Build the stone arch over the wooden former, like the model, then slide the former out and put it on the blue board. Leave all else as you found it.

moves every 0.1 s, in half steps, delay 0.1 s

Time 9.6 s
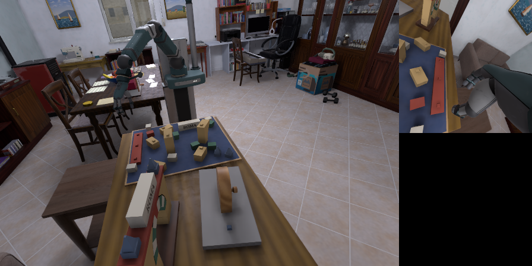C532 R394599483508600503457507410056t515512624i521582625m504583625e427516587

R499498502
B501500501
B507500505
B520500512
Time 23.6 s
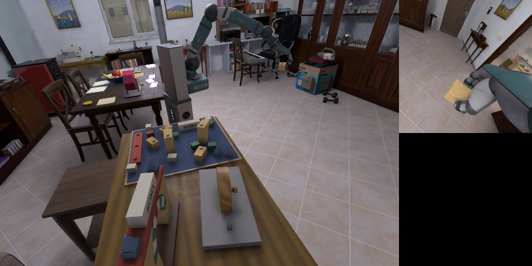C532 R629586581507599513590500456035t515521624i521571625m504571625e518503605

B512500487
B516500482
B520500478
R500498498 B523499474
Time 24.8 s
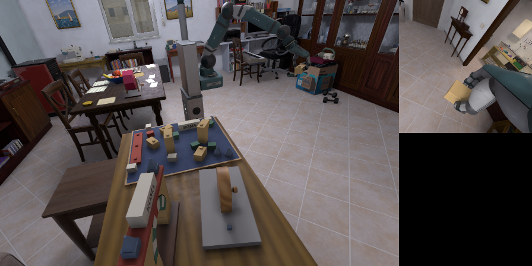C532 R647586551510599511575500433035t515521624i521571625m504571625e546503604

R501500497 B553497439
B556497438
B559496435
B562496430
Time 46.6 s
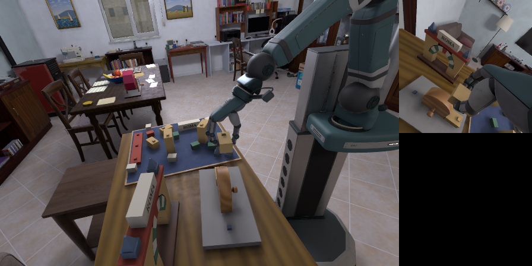C532 R509588375500599484400499495034t516520624i521570625m504570625e613495409

R490550535504502502500
R487558541506502501500
R490568544506502501500
R490574542507502502500
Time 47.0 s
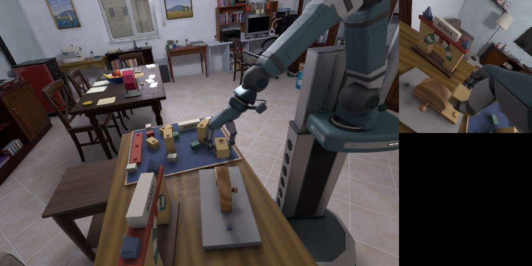C532 R507600384500599487400499497034t516520624i521570625m504570625e606497409

R493572532
R497566521t500520496i499488497
R498556507
R500548497
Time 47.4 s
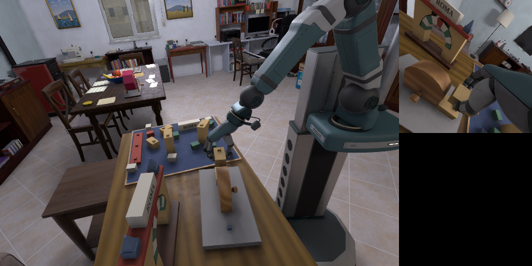C532 R506614388499599489400499497034t516520624i520570625m504570625e599500409

R501538492
R501528489
R499514493500500500500
hold
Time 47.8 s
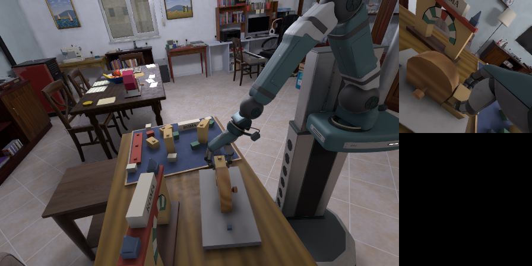C532 R506622386499599489400499497034t516520624i520570625m504570625e593503407

hold
hold
R502506499
R502512499499500498500
R502514499
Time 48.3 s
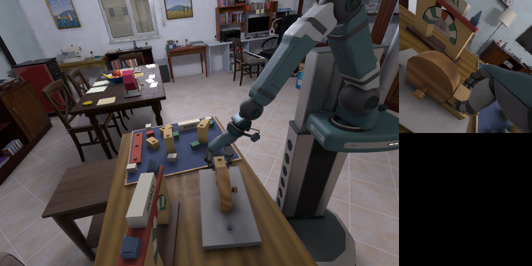C532 R506622386499599489400499497034t516520624i520570625m504570625e592504407

R500512500
R500510500
R500508500500500500500
hold
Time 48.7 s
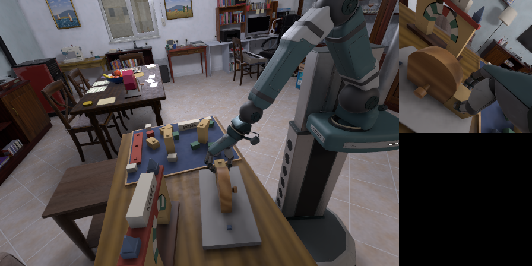C532 R506625386500599488400499497034t515520624i520570625m504570625e589505406

hold
hold
R501502502t500510498i500494499m500496498
Rt500499500i500499500m500499500
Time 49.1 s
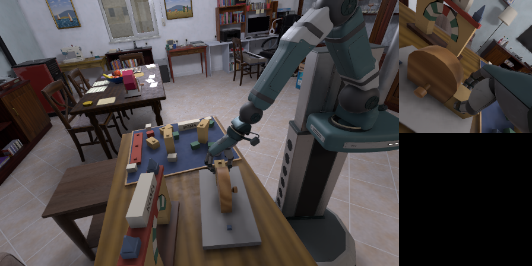C532 R506626386500599488400499497035t515520624i520570625m504570625e589505406

Rt500498500i500502500m500502500
Rt500496500i500504500m500504500
Rt500491500i500511500m500512500
R500500500t500491500i500512500m500512500
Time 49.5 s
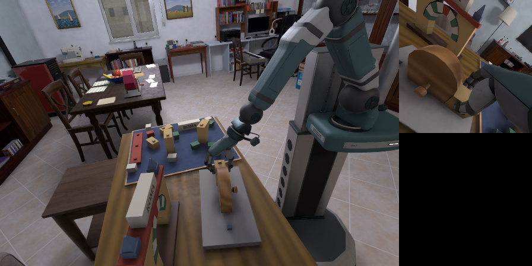C532 R506626386500599488400499497041t515517624i520573625m504573625e589505406

Rt500495500i501508500m500507500
Rt500499500
Rt500501500i501500500
hold
R500490500
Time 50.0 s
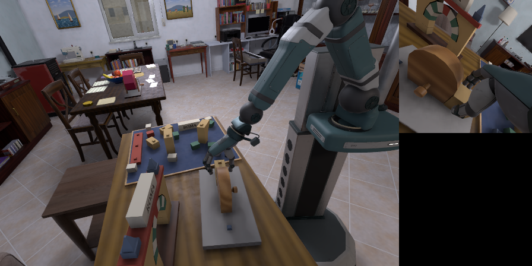C532 R506626386500599488400499497056t515511624i521583625m504583625e589506406

R500474500
R497456503
R492440506
R477434516500504500500
